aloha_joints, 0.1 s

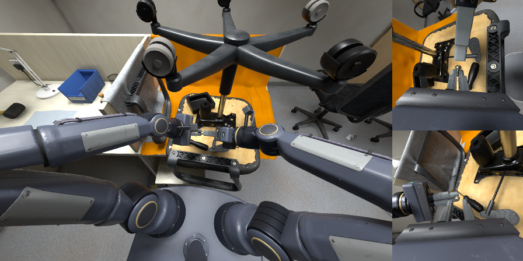R joints -52 -3 -27 135 53 21 -41, 338 3 220, 36 74 -56, 41 -67 -62, 24. L joints -17 -5 7 135 9 19 92, 355 50 194, 46 -53 -72, -84 0 -54, 4. Torso joints 396. Base. Head 9 54. Camera 43 11 649, 57 9 -81, 15 -99 0
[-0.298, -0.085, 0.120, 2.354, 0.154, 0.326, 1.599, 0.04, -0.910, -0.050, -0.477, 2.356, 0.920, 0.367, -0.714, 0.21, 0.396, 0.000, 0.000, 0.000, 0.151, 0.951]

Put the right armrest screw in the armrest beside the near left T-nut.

[-0.297, -0.085, 0.126, 2.353, 0.146, 0.326, 1.612, 0.00, -0.909, -0.053, -0.475, 2.356, 0.910, 0.367, -0.704, 0.21, 0.396, 0.000, 0.000, 0.000, 0.149, 0.951]
